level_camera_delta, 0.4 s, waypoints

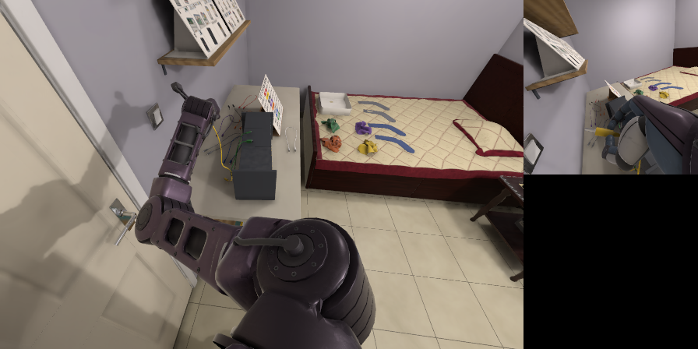R -205 341 638, -62 57 53, 65 0 76, 1, tips 11 28 91, 16 45 92, 6 38 52, -8 36 47, -18 35 43. Base. Head -65 44. Camera 1646, 0 70 71, 100 0 0

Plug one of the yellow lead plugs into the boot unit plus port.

R527448567507496509499t502512493i502487490m500500500r500500500l501499501 B500500500
